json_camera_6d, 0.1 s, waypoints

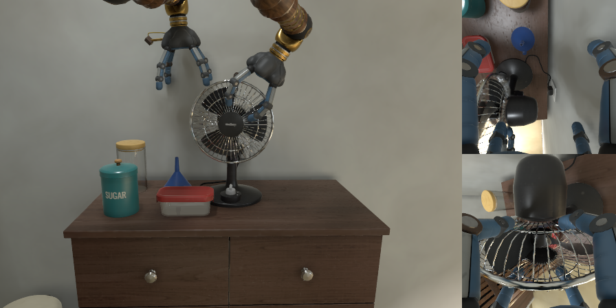R 35 -152 1057, -56 76 33, 49 62 -61, 111, tips 0 -66 178, 61 -6 178, -6 65 178, -62 9 178. L -159 -258 1183, 8 95 32, -70 -17 69, 195, tips 0 110 179, 110 0 179, 0 -110 179, -110 0 179. Camera 413, 1 -97 -23
{"right": {"position": [0.035, -0.152, 1.057], "rotation": [0.672, 0.179, 0.719, 0.491, 0.619, -0.613], "gripper": 0.111, "thumb": [0.000, -0.066, 0.178], "index": [0.061, -0.006, 0.178], "middle": [-0.006, 0.065, 0.178], "ring": [-0.062, 0.009, 0.178]}, "left": {"position": [-0.159, -0.258, 1.183], "rotation": [-0.707, 0.279, -0.649, -0.702, -0.170, 0.692], "gripper": 0.195, "thumb": [0.000, 0.110, 0.179], "index": [0.110, 0.000, 0.179], "middle": [0.000, -0.110, 0.179], "ring": [-0.110, 0.000, 0.179]}}

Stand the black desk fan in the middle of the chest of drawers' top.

{"right": {"position": [0.034, -0.150, 1.057], "rotation": [0.673, 0.178, 0.718, 0.493, 0.616, -0.614], "gripper": 0.115, "thumb": [0.000, -0.068, 0.178], "index": [0.063, -0.006, 0.178], "middle": [-0.006, 0.066, 0.178], "ring": [-0.064, 0.009, 0.178]}, "left": {"position": [-0.159, -0.259, 1.182], "rotation": [-0.707, 0.280, -0.649, -0.702, -0.169, 0.692], "gripper": 0.195, "thumb": [0.000, 0.110, 0.179], "index": [0.110, 0.000, 0.179], "middle": [0.000, -0.110, 0.179], "ring": [-0.110, 0.000, 0.179]}}
